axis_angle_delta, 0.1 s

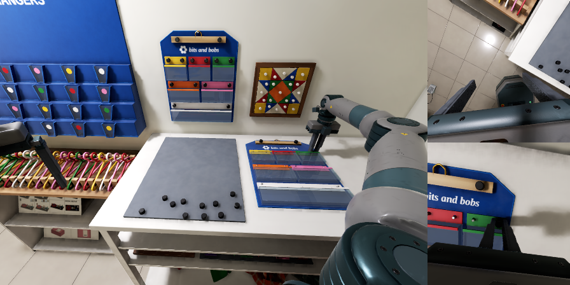R 421 -887 821, 1 0 -100, -61 -79 0, 18. L 608 155 1018, 0 0 -100, 0 -100 0, 128. Base. Head -35 33. Camera 128 -54 1343, 69 -48 -55, -57 -82 0

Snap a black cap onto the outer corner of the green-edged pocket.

right position: 0.0 -0.1 0.2; rotation: 0.74 0.67 0.01 0.1; gripper: 2.9
left position: 0.0 0.1 0.0; rotation: -0.77 0.64 0.04 0.1
base: 0.0 0.0 0.0
head: 0.1 0.1
